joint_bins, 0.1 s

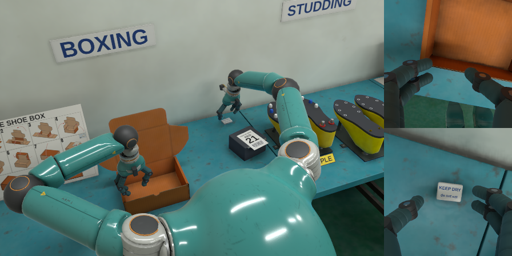R joints 109 65 -107 51 -65 55 -92, 699 -435 57, 31 -2 -95, 11 -99 5, 67, tips 0 -43 146, 12 41 147, -12 41 147. L joints 107 67 -70 125 -88 88 -10, 427 140 133, 12 0 -99, -4 -100 0, 44, tips 0 32 144, 12 -29 146, -12 -29 146. Torso joints 413. Base. Camera -374 329 949, 71 -38 -59, -51 -86 -6

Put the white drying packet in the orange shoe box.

123 123 130 120 130 127 124 134 128 128 128 128 127 128 128 127 128 128 128 128 128 128 128 128 106 128 128 128 128 128 128 128 128 128 128 128 128 128
